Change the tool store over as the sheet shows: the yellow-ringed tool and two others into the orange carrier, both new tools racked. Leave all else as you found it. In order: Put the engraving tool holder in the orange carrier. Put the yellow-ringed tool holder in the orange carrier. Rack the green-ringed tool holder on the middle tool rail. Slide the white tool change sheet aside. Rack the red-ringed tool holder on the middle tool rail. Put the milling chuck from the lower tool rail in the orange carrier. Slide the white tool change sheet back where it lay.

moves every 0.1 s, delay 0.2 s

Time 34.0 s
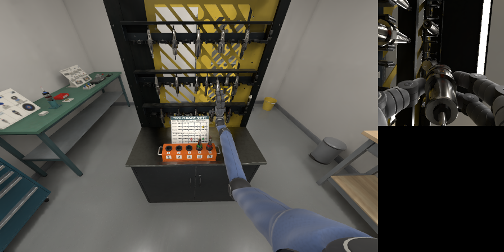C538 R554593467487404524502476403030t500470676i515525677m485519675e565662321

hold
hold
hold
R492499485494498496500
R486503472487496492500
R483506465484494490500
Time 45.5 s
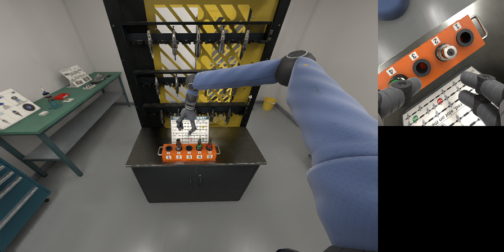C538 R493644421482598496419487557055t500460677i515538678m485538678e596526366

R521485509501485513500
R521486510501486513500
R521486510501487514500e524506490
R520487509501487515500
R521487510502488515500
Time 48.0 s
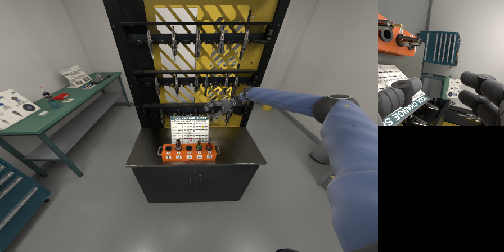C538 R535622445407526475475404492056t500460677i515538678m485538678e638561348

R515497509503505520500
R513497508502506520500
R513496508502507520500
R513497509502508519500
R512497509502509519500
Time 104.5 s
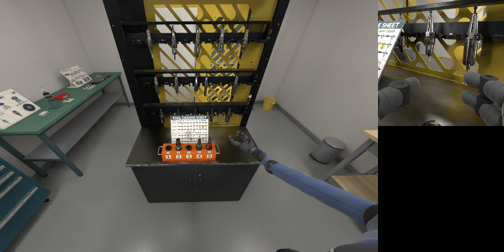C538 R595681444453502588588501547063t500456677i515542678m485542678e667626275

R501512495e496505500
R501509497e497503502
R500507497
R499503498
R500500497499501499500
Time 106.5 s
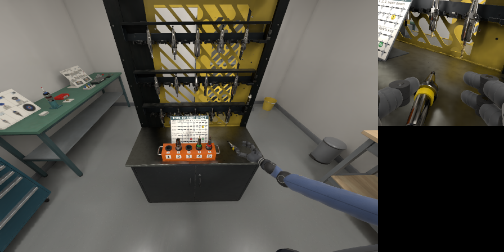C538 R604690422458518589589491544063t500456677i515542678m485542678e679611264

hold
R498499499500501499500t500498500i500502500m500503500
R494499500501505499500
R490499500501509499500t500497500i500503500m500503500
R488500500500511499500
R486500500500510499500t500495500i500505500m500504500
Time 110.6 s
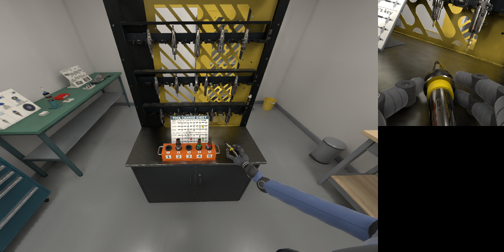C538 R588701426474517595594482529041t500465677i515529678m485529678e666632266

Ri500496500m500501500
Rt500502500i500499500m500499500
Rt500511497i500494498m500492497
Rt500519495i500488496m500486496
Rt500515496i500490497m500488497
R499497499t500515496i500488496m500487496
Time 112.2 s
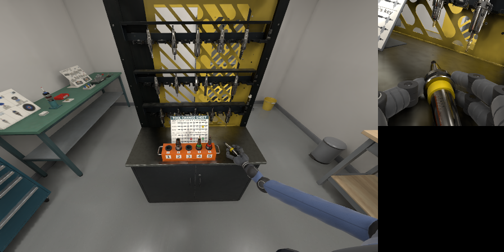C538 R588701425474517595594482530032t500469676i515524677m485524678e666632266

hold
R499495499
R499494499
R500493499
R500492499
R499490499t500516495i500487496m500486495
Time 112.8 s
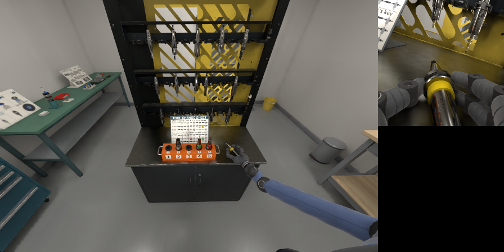C538 R588700425474517595594482529032t500469676i515524677m485524678e666632266

R499487499t500518494i500486496m500484494
R499485498t500521493i500484495m500482493
R499485498
R500487499
R499488500e504493503
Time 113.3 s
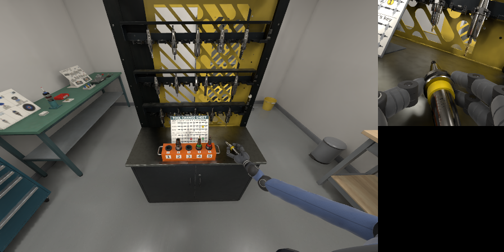C538 R588696425474517595594482529031t500470676i515523677m485523678e668629265

hold
R499495499
hold
hold
hold
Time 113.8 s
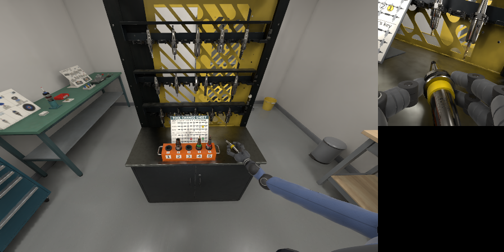C538 R588692426474517595594482529031t500470676i515523677m485523678e669627266

hold
hold
R499498499
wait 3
R497493501500492500500
R494488504501485500500
R494484507501482500500
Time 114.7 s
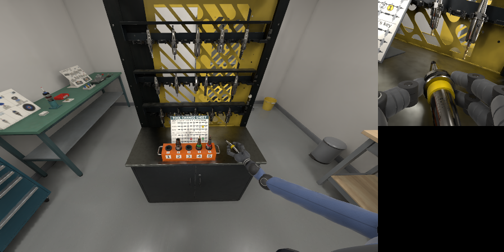C538 R588693426474517595594482529031t500470676i515523677m485523678e669627266

R492486507500482500500
R492484507500482499500
R491484507501481499500
R491484507501482499500
R491485507500482499500
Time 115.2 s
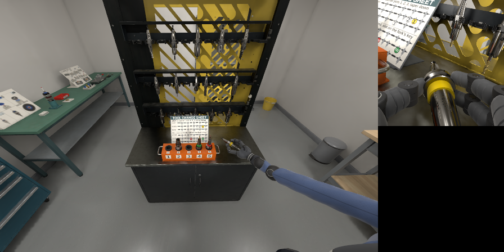C538 R584687429447516583581481555031t500470676i515523677m485523678e673618272

R490484508500481498500e496488526
R489484508500481498500e494489530
R487483509500482497500e492490531
R486484508500482496500e490491534
R485482509501482496500e487490537
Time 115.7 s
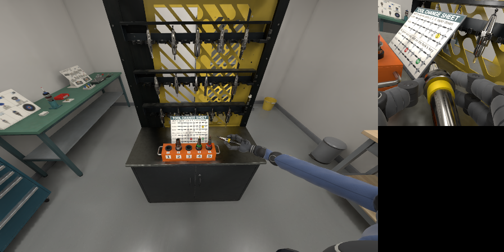C538 R578681433423516562558479578031t500470676i515523677m485523678e672612283

R484483509500483496500e484492539
R482482510500483495500e481492542
R480482510500482494500e476492546
R478482510501483493500e474488549
R476482509501484493500e472483550
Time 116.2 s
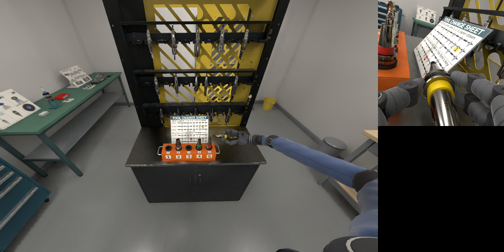C538 R570675437409522535530475592031t500470676i515523677m485523678e666608300

R475481509501485492500e470481551
R474482508500486491500e468479550
R471482507501487490500
R466480508501487489500
R462480507501488487500
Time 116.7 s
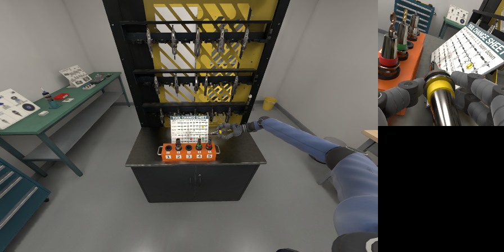C538 R558668441406533510501472596031t500470676i515523677m485523678e653600322

R458480506502489485500
R456481504503490484500
R453480503503492484500
R451482501503494484500e467472530
R451483498504495483500e468474527
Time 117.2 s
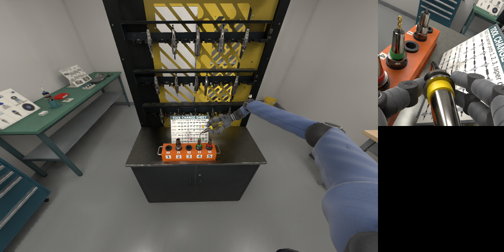C538 R539660445416553493475471592031t500470676i515523677m485523678e638585342

R451484496504496483500e467477524
R451485494504498484500e468480522
R452486492505499484500e468481521
R452487490505499484500e465482520
R450488488506499484500e461482521
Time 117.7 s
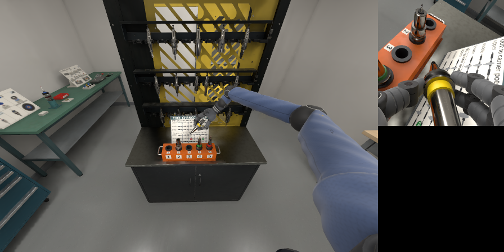C538 R514653444435576492460475588031t500470676i515523677m485523678e623573355

R451490486506500484500e458479522
R452491484507500484500
R453492481507499483500
R453493478507499484500e447476519
R455496476508499484500
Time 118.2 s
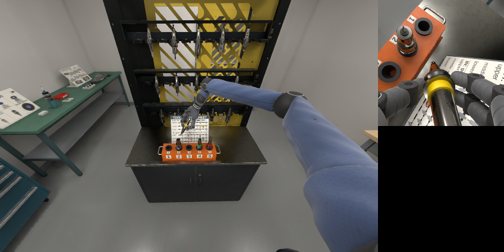C538 R490650439460592500452479585031t500470676i515523677m485523678e605562365

R459498473509498484500
R463502471509497485500
R468503470509497486500
R474506469508496486500
R480507471508496488500e444439501
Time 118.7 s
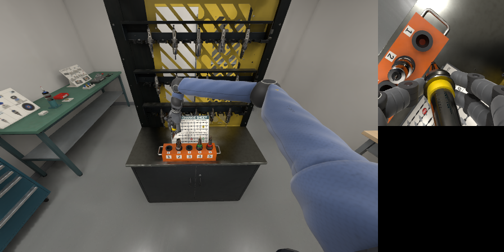C538 R469650427487598514444481580031t500470676i515523677m485523678e579552373

R484507472507496490500e448434498
R491504478506497491500e459458497
R495502486e480491499
R500498497500499499500e497501500
Re501501500
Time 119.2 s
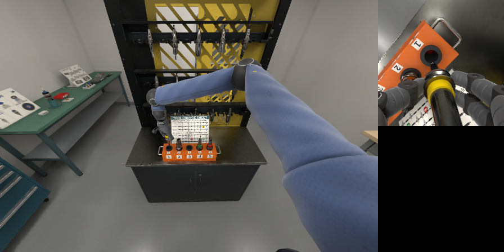C538 R460655414505596528435482574031t500470676i515523677m485523678e555533374

hold
hold
hold
R496497496
hold
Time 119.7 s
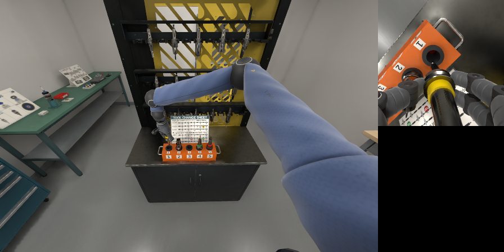C538 R460655414506596528434483573031t500470676i515523677m485523678e554533373

hold
hold
hold
R499498499500500502500
R500501500500500504500
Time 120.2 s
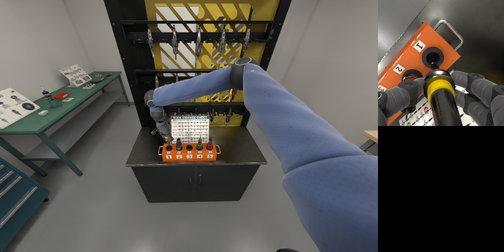C538 R459655413506596528434483573031t500470676i515523677m485523678e554533373

R500508500
R499514499
R498517499
R499518498e498513501
R499520498e497514501
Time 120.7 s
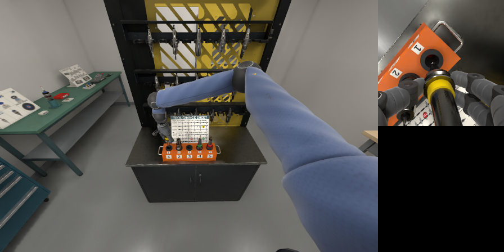C538 R459660414502596528435480573031t500470676i515523677m485523678e556537374

R499519498e497515501
R500517499e498514501
R499514498e497514501
R499510498e497512501
R499508498e499508500
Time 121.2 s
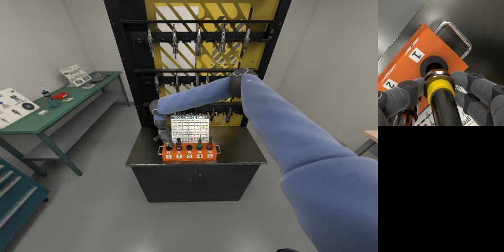C538 R459671414502596528435481573031t500470676i515523677m485523678e555543374

R500505499
R500503498
R499500499
hold
hold
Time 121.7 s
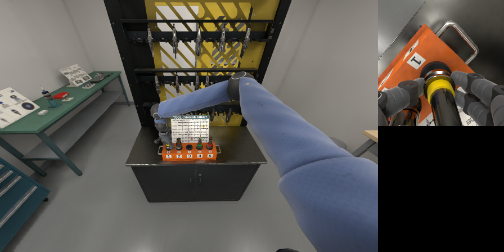C538 R459676414502596528435480573031t500470676i515523677m485523678e554546374

R499497499
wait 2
R500498499
R500500499t500515495i500488496m500486495
R499500499t500505499i500496499m500495499
R499500499t500499500i500501500m500501500
Rt500498500i500502500m500502500
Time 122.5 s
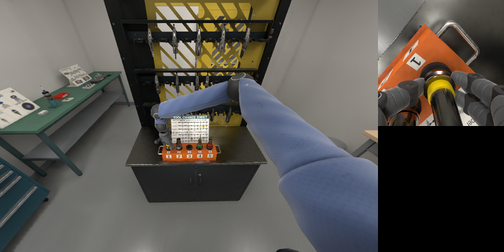C538 R459677414502596528435481573031t500470676i515523677m485523678e554547375

Rt500496500i500503499m500502499
Rt500495500i500502499m500503499
Rt500488501i500513500m500514500
Rt500488501m500513500
Rt500488501i500509501m500509500
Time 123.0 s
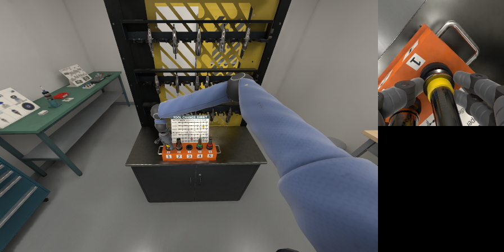C538 R459677414502596528435481573041t500465676i515528677m485528678e553547375

Rt500497500
Rt500504500
R500498498t500506500
R500498497
R500498497
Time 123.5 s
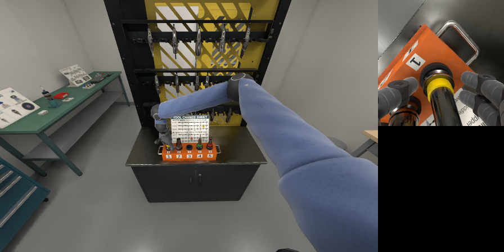C538 R459677414502596528435480573060t500456676i515539678m485539678e554547375

R500498498
hold
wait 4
R501499499
hold
hold
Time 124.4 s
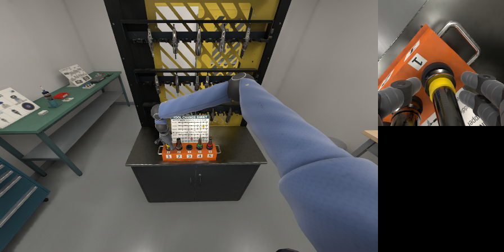C538 R460677414502596528435480573057t500459677i515539678m485539678e554547375

R499499499
hold
R499497499
R498487499
R498474498e501484500
R498467498e503478499
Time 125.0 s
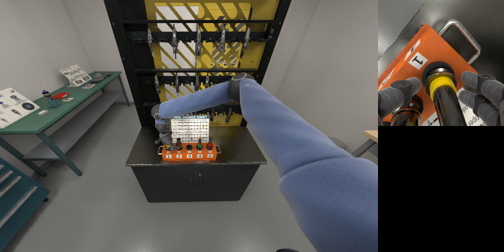C538 R460677414502596528435480573057t500459677i515539678m485539678e555547375

R498465498
R499468498
R499465499t500503500i500497500m500497500
R502465497500498502500t500504500
R506464493501496505500t500502500m500498500e528478496
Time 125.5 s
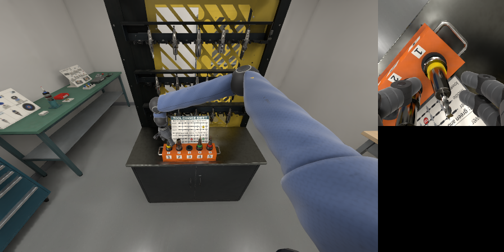C538 R460663413502596528435480573057t500459677i515539678m485539678e557539374

R517465489502494508500t500505499i500496499m500497499e546473493
R527467484504492510500t500501500i500499500m500499500e567478489
R538475481507492511500e580492486
R544486481508494511500e584505482
R547496482508496509500e581513479
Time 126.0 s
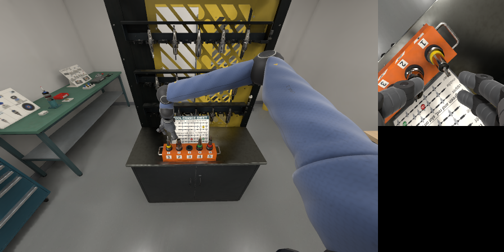C538 R466645410490594531431470566049t500464676i515535678m485535677e576526371

R548504483509497508500e576520476
R547509483510499507500e573523473
R547514483509500506500e570530470
R547517485509501505500e566531467
R547521486509502505500e564535464
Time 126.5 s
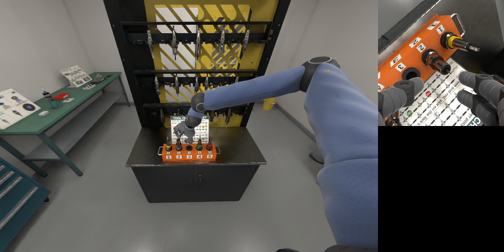C538 R490644401472585545433449555050t500463677i515535678m485536678e615532360

R544523486508503504500e558536462
R542526487508503503500e555538461
R537530489506504502500e544537463
R531533490504504501500e534532470
R519524493503503500500e520521481
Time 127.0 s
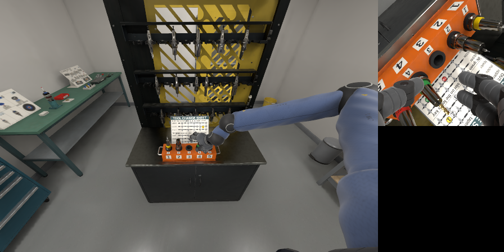C538 R514655395469575559440437548050t500463677i515535678m485536678e645548343

R507509496
hold
hold
R500486505498506504500
R501474511495513507500
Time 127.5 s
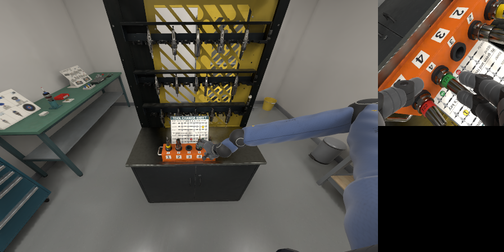C538 R523665392471572563442434548050t500463677i515535678m485536678e653557335

R499466518494516508500
R496464523493516507500e483471516
R491468529490513503500e472466523
R487473532487512500500e463465528
R488484526485513498500e458472530
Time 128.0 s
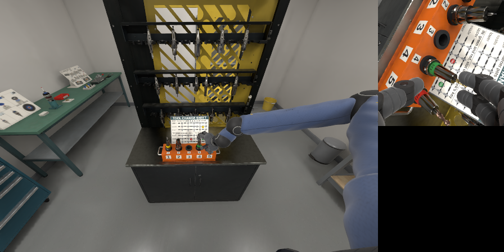C538 R523653400475574563461433563050t500463677i515535678m485536678e649549339

R490494517486514497500e458479528
R493500510487515497500e462487524
R495501506488516498500e466490520
R496501503489516499500
R497501502491515499500
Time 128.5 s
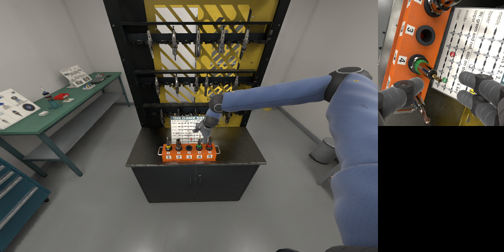C538 R519647411489587548478451584050t500463677i515535678m485536678e630536352

R498500500495510499500
R498499499
hold
hold
R499513500
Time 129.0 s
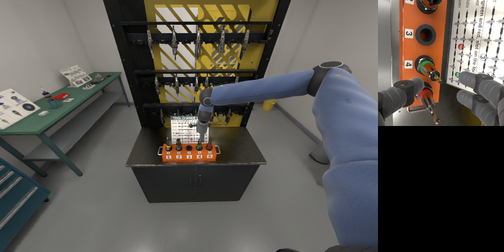C538 R519649412498593538496462593050t500463677i515535678m485536678e620533358

R498527502499500499500e495518505
R498535501e495521505
R498533500e498521503
R500533498e501522501
R500530497e499520502
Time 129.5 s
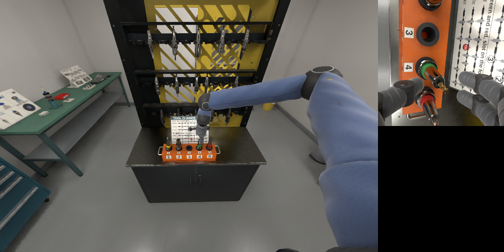C538 R518658413499593537496463593050t500463677i515535678m485536678e617539360

R499518498
R499506499
R499499499
hold
hold
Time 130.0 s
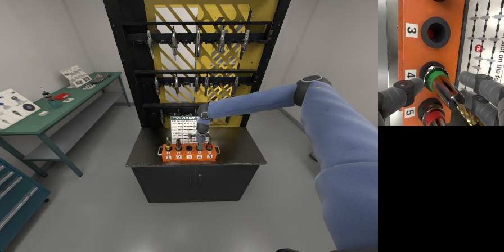C538 R519671413499593537496463593050t500463677i515535678m485536678e616546361

hold
R499505499t500502500i500498500m500499500
R500511498501500501500t500505499i500496499m500497499
R500514498t500501500i500499500m500499500
R500512498
R499508498
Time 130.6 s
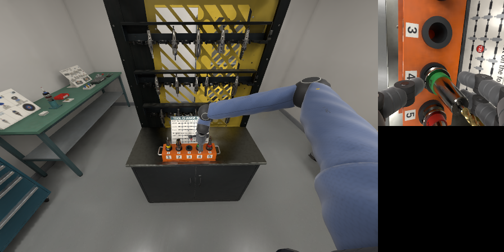C538 R519673413498593537496463593047t500465676i515534678m485535678e617548361

Ri500501500
Rt500499500
Rt500504500i500496500m500496500
R499498499t500505500i500495500
Rm500496500
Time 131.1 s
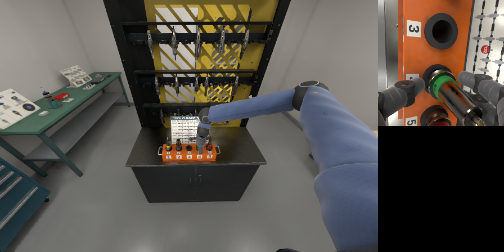C538 R519677413498593537496462593047t500464677i515534678m485535678e617551361

Rt500505500i500495500m500496500
Rt500505500i500495500m500496500
Rt500505500i500495500m500496500
Rt500499500i500501500m500500501
Rt500509497i500494498m500494498
Rt500518494i500487496m500487496
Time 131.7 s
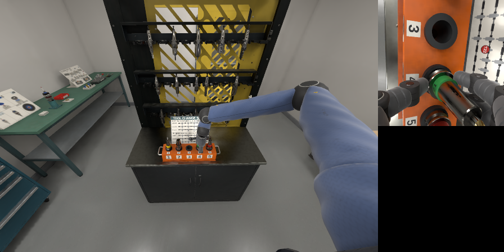C538 R519677413498593537496463593035t500471677i515528678m485529678e617551361

Rt500525490i500481494m500482494
hold
Rt500524490i500482494m500482494
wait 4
R499487498
R499476498e501487500
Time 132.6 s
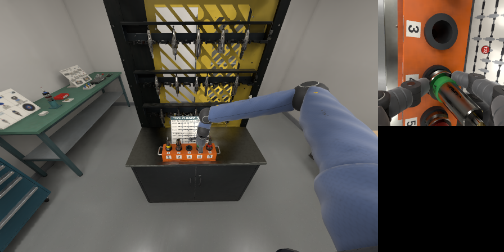C538 R519678413498593538496462593030t500474676i515524677m485527677e617551360

R499466498e503481498
R499459498e504479497
R499457498e503479497
R498460499e502479497
R498474500
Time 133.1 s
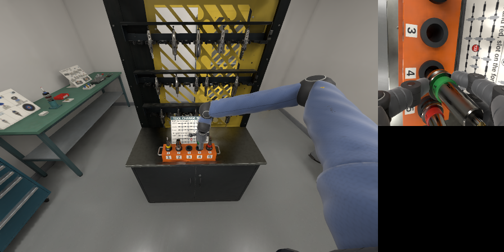C538 R519666412498593538496462593029t500473676i515524677m485526677e619544359

R499489499
hold
hold
R501482506497497506500
R503466514495494512500
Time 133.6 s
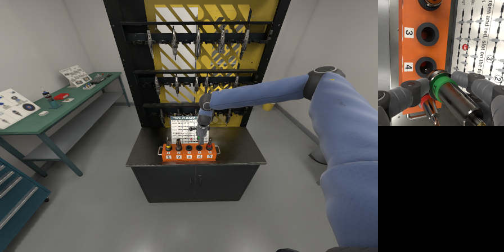C538 R519656413498593537496463593029t500473676i515524677m485526677e619537359

R508460520493493516500e544499473
R509467519492493517500e537505476
R509472520492493517500e533508478
R509477520492493517500e526510482
R511481520492494517500e521513485
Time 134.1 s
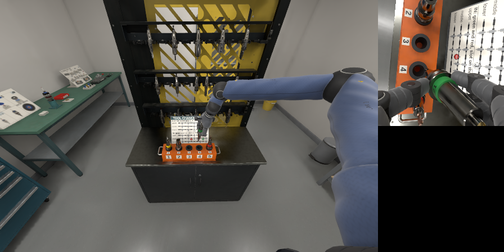C538 R521643420476593527494471596029t500473676i515524677m485526677e634537349

R514483520492494517500e517515488
R516485518491494517500e512515492
R516487517491495517500e508514495
R517489517492496517500e505516497
R518489517492496518500e502516500
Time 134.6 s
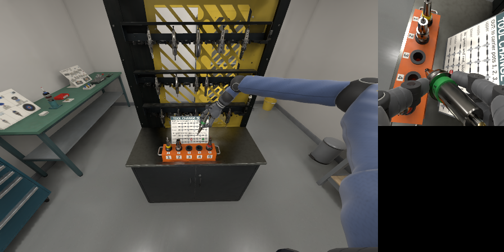C538 R526636430448585508490485598029t500473676i515524677m485526677e644543342

R520489516492497518500
R521490515492497518500
R522490514492498518500
R521488513493499518500
R521487512493500518500
